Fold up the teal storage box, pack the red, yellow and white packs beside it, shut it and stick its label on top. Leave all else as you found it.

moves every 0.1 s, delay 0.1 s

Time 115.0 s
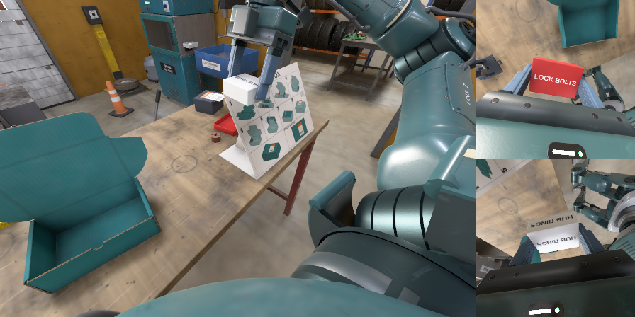C542 R505536339477595480564500423074e580520332 L396537256494597525597500523079e383512174 E462542

B503526484
B503524486
B503523486
B502522487
B502520488
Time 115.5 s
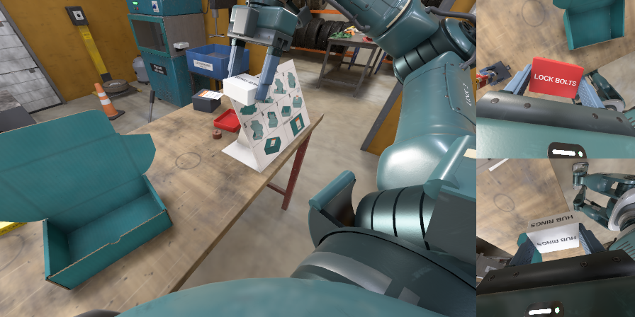C542 R505536339477595480564500423074e581520332 L396537256494597525597500523079e383512174 E462542

B502518489
B502517490
B502515491
B502514492
B501512492
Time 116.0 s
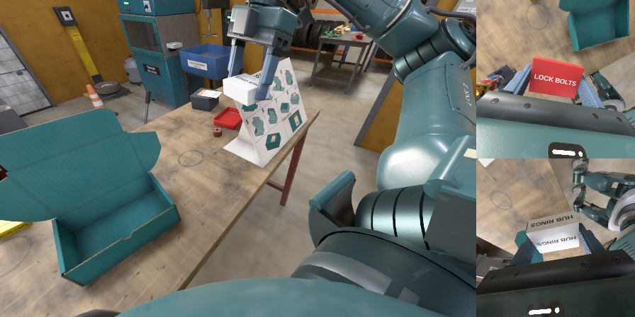C542 R505536339477595480564500423074e581520333 L396537256494597525597500523079e384512174 E462542

B501510493
B501508495
B501507496
B500505497
B500503498
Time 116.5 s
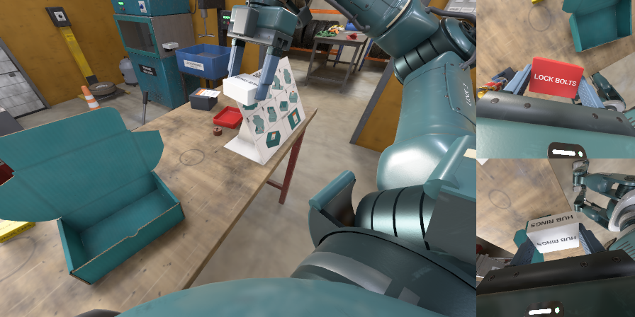C542 R505536339477595480564500423074e581520333 L396537256494597525597500523079e384512174 E462542

hold
hold
hold
hold
E501500
E516499
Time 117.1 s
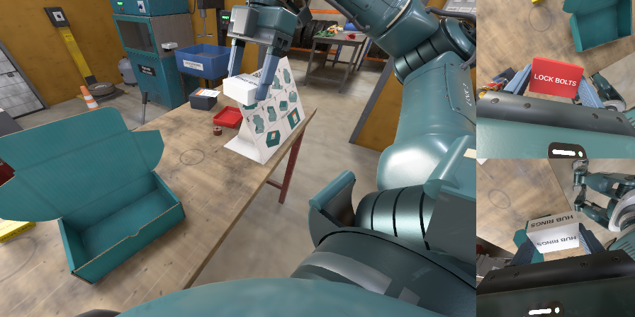C542 R505536339477595480564500423074e581520333 L396537256494597525597500523079e385512174 E462542

E544496
E578493
E607490
E621488
E617489
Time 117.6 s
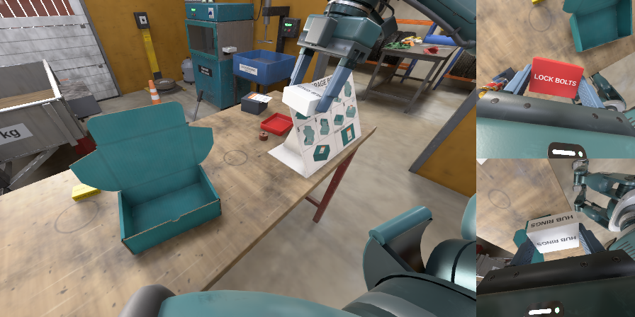C540 R547537329471595491530500404074e615520294 L415537294504597525599500484079e373513223 E485540

E594491
E559494
hold
hold
hold
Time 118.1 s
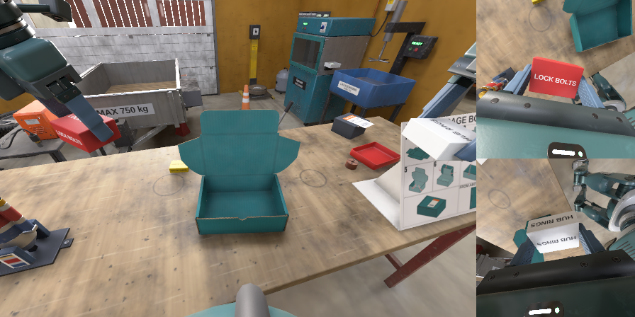C538 R578538309469595501497500400074e631521253 L441538319512597523588500453079e378514265 E504538

hold
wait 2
L513516504500510500500
L525533508500520500500
L531542510500525500500
L531541510500525500500
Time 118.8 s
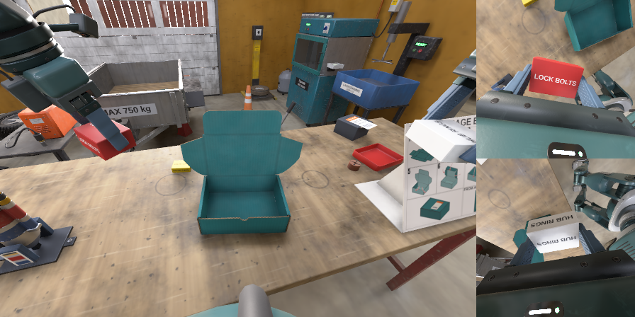C538 R578538308469595501496500400074e631521253 L448547321516597520578500437079e380516271 E504538

L531540510500525499500e511504522
L531540510500525499500e513504523
L530540509500525500500e516506526
L530541509500525500500e518508528
L530540510500525499500e520511529
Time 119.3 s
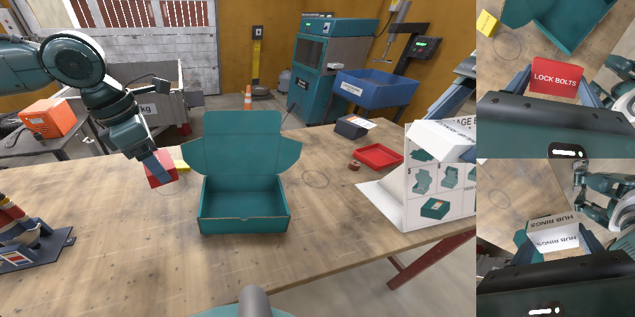C538 R578538308469595501496500400074e631521253 L464569327523597511542500409079e387519284 E504538

L530540510500524499500e523512529
L532538511500522500500e527512530
L536533513501519500500e532511531
L540525517501512500500e538509531
L541516518e539506527
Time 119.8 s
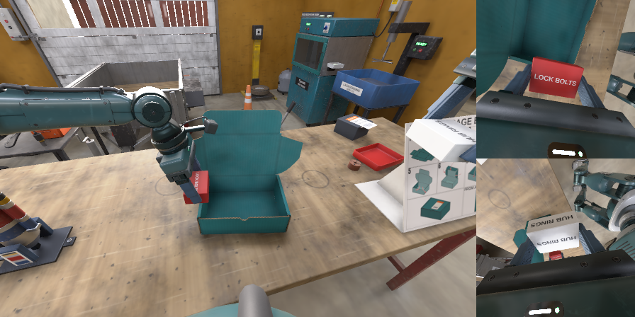C538 R578538308469595501496500400074e631521253 L481590333525597501504500400079e403525300 E504538

L527507512e526503516
L511501505e509501505
L500498501500499499500
hold
hold
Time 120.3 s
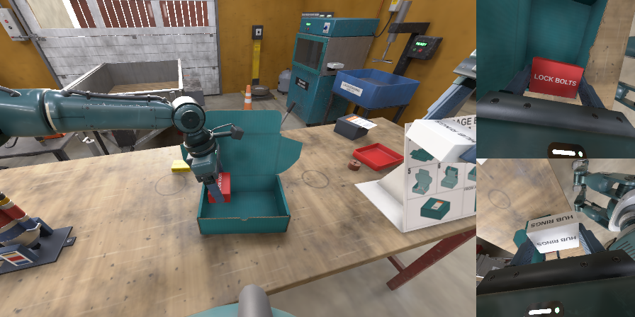C538 R578537308469595501496500400074e631521253 L490593337526597501503500400079e409526304 E504538

hold
hold
L500513499
L500528499
L500536499e503513504
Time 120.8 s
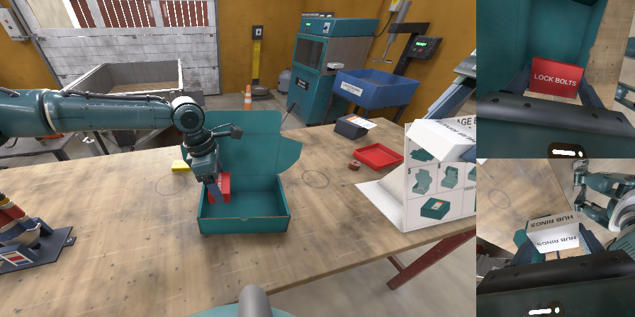C538 R578537308469595501496500400074e631521253 L490596337526597501503500400079e410529305 E504538

L500534500
L500534500
L500532500500499500500
L500523500
L500513500
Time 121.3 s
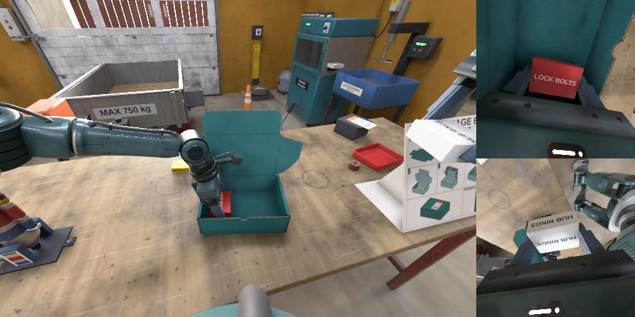C538 R578538308469595501496500400074e631521253 L490615337526597501504500400079e412537307 E504538

L500505499
L500503500500500500512
L500502500
hold
hold
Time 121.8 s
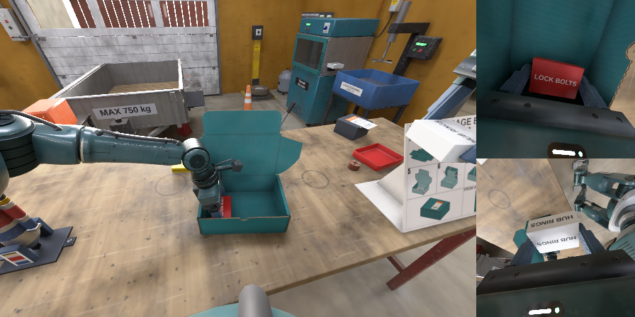C538 R578538308469595501496500400074e631521253 L490618337526597501504500400091e412538307 E504538

hold
hold
L496476499
L491451498e487473491
L484441497501502500500
L476448494501504501500
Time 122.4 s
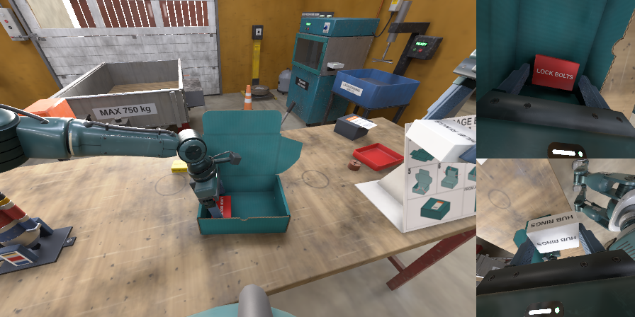C538 R578538308469595501496499400074e631521253 L488605337526597501504500400091e407530304 E504538

L460469494502511503500
L446489494504519505506e464497473
L438501494505523505500e462503469
L438503496505524506500e466505469
L441505506506526507500e474506474
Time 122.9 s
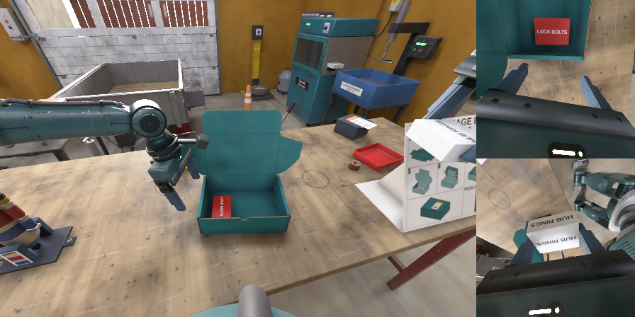C538 R578537308469595501496500400074e631521253 L463594333520598501475506403097e389528289 E504538

L444506517507530508500e482507481
L450507532508534508500e494505494
L458508543509537509500e504502505
L469509552509539510500
L481508557509539510500
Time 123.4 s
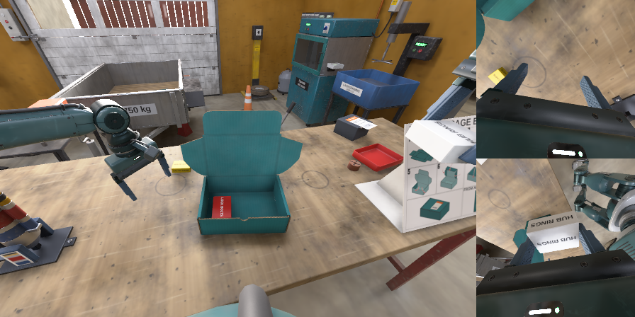C538 R578538308469595501496500400074e631521253 L436598348507600507425510435097e387531287 E504538

L495508561509536509500
L508509562509532507500e537504534
L519511560508528506500
L526513556507525506500
L534520547505515504500
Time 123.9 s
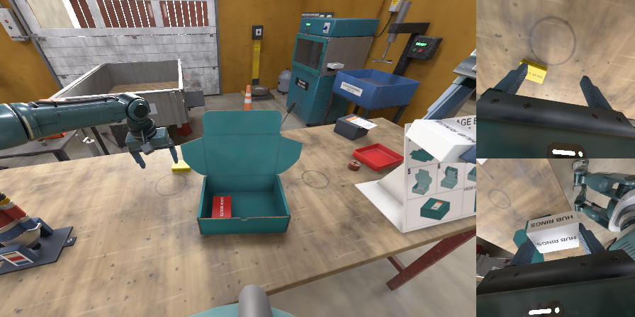C538 R578538308469595501496500400074e631521253 L437603378500598518401502489097e406535304 E504538

L539525537
L528518520501501500500
L513507507
hold
hold
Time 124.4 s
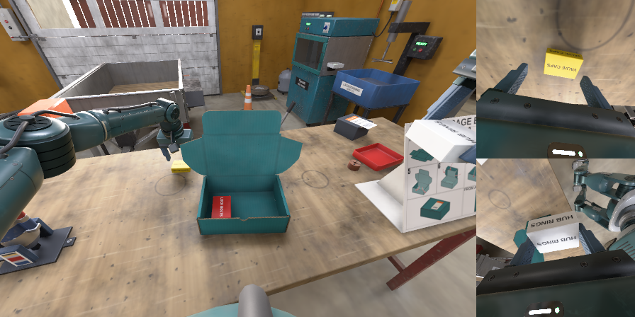C538 R578538308469595501496500400074e631521253 L448610391500598520400500499097e421542311 E504538

hold
hold
L501500501
L502500501
hold
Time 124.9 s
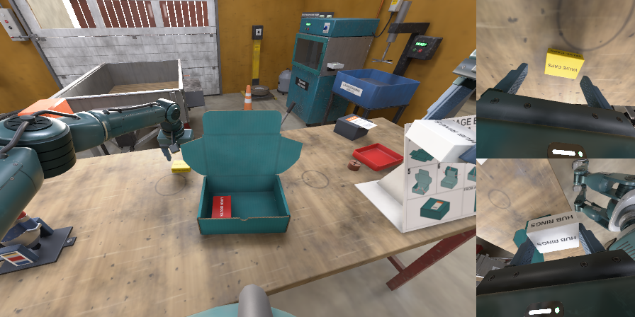C538 R578538308469595501496500400074e631521253 L449610391500598521400500499097e422542311 E504538

hold
hold
L493502499500498500500
L487506498500495500500
L489511498
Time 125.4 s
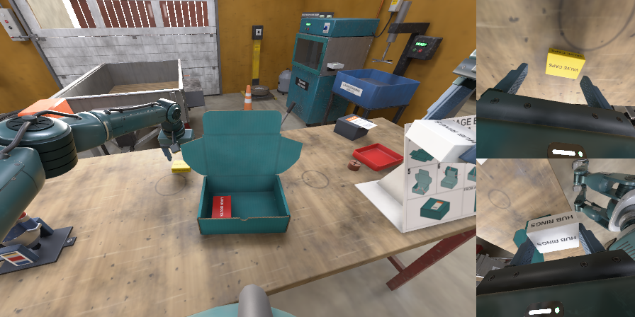C538 R578538308469595501496500400074e630521253 L447611391499598521400500497097e420542311 E504538

L496515499
L500516500
L501516500500500500495
L500512500
L500507500
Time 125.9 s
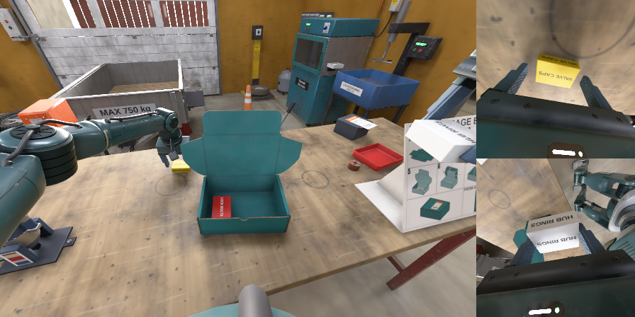C538 R578538308469595501496500400074e631521253 L445619390499598520400500494097e421547311 E504538

L500503500
hold
hold
L500500500500500500495
hold
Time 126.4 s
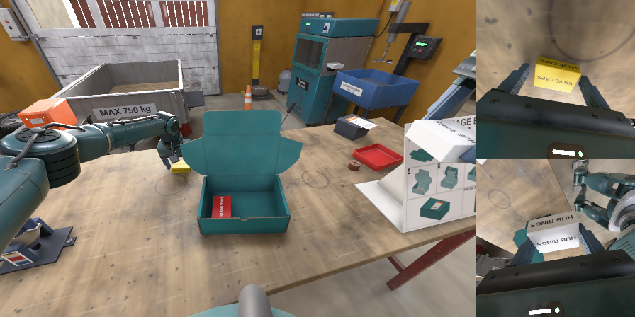C538 R578538308469595501496500400074e631521253 L445620390499598521400500494088e421547311 E504538

L500500500500500500495
hold
L500500500500500500495
hold
L500500500500500500495
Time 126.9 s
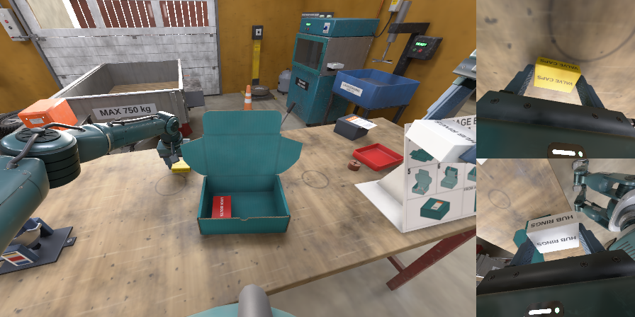C538 R578538308469595501496500400074e631521253 L445620390499598521400500494077e421547311 E504538

hold
L500500500500500500495
hold
L500500500500500500495
hold
L500500500500500500495
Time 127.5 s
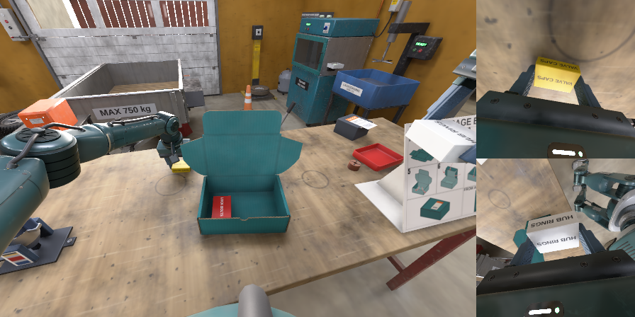C538 R578538308469595501496500400074e631521253 L445620390499598521400500494068e421547311 E504538

L500500500500500500504
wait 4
L499500500
hold
hold
hold
L493480495e486482495
L484461488
L476456477500497500500
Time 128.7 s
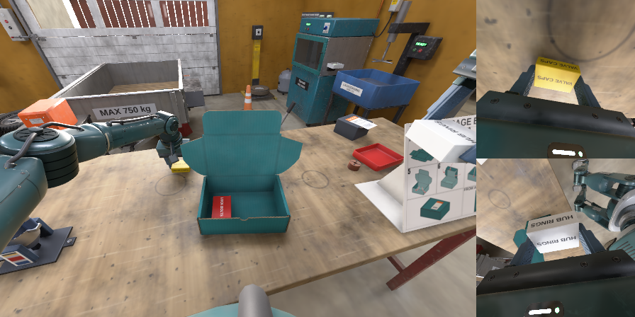C538 R578538308469595501496499400074e630521253 L443615389499598521400500494068e415541308 E504538

L473467467500493500500
L475477457500487500500
L480485449499481500500e459482469
L488489445499478500500
L495490445499476500500
